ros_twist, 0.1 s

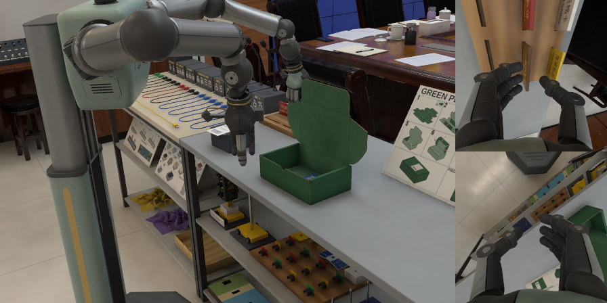R 417 -215 212, 0 18 -98, 0 98 18, 28, tips 0 -24 145, 23 23 146, 0 22 147, -23 22 146. L 632 522 108, 23 15 -96, 80 54 28, 28, tips 0 24 145, 23 -22 146, 0 -22 147, -23 -22 147. Base. Camera 484 -1455 738, -8 92 -38, 100 6 -7

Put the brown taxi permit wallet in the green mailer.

right_twist: {linear: {x: 0.000, y: 0.000, z: 0.000}, angular: {x: 0.00, y: 0.00, z: 0.00}}
right_gripper: {position: 0.028}
right_thumb: {thumb_x: 0.000, thumb_y: 0.000, thumb_z: 0.000}
right_index: {index_x: 0.000, index_y: 0.000, index_z: 0.000}
right_middle: {middle_x: 0.000, middle_y: 0.000, middle_z: 0.000}
right_ring: {ring_x: 0.000, ring_y: 0.000, ring_z: 0.000}
left_twist: {linear: {x: 0.000, y: 0.006, z: -0.048}, angular: {x: 0.00, y: 0.00, z: 0.00}}
left_gripper: {position: 0.027}
left_thumb: {thumb_x: 0.000, thumb_y: -0.011, thumb_z: 0.008}
left_index: {index_x: 0.000, index_y: 0.000, index_z: 0.000}
left_middle: {middle_x: 0.000, middle_y: 0.015, middle_z: -0.005}
left_ring: {ring_x: 0.000, ring_y: 0.015, ring_z: -0.005}
cmd_vel: {linear: {x: 0.000, y: 0.000}, angular: {z: 0.00}}
